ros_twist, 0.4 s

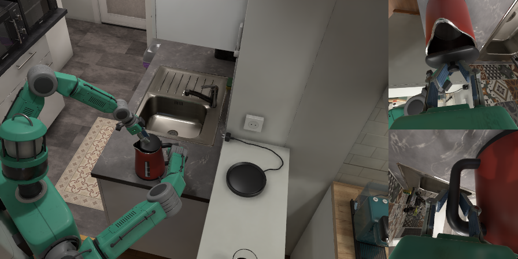R 707 49 130, 39 59 -71, -83 55 0, 24. L 596 121 238, 40 -27 -88, 56 83 0, 23. Base. Camera -27 -841 1480, 49 50 -72, 75 -65 5

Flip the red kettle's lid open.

right_twist: {linear: {x: 0.000, y: 0.000, z: 0.000}, angular: {x: 0.00, y: 0.00, z: 0.00}}
right_gripper: {position: 0.001}
left_twist: {linear: {x: 0.060, y: -0.041, z: 0.067}, angular: {x: 0.15, y: 0.24, z: 0.00}}
left_gripper: {position: 0.000}
cmd_vel: {linear: {x: 0.000, y: 0.000}, angular: {z: 0.000}}
